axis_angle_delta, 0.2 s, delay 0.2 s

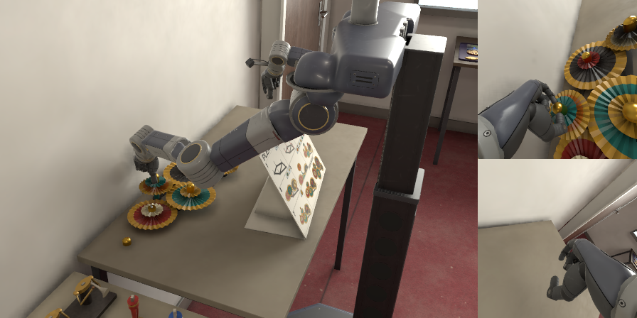R 438 -479 1001, -1 1 -100, 53 -85 -1, 22, tips 17 21 106, 17 73 107, 7 43 74, -10 40 66, -21 39 60. L 637 51 879, -1 0 -100, -60 80 0, 11, tips 19 -28 106, 17 -65 108, 6 -44 65, -10 -41 57, -22 -40 52. Base. Camera -148 1166 1735, 34 -79 -50, -92 -40 0

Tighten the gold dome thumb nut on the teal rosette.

right position: 0.0 0.0 0.0; thumb: 0.0 0.0 0.0; index: 0.0 0.0 0.0; middle: 0.0 0.1 -0.1; ring: 0.0 0.0 0.0; little: 0.0 0.0 0.0
left position: 0.0 -0.2 0.0; rotation: 0.00 0.00 -1.00 19.6; gripper: 0.0; thumb: -0.1 -1.2 -0.6; index: 0.3 1.4 -0.8; middle: 0.0 -0.1 -0.2; ring: 0.0 -0.3 -0.2; little: 0.0 -0.1 -0.1
base: 0.0 0.0 0.0
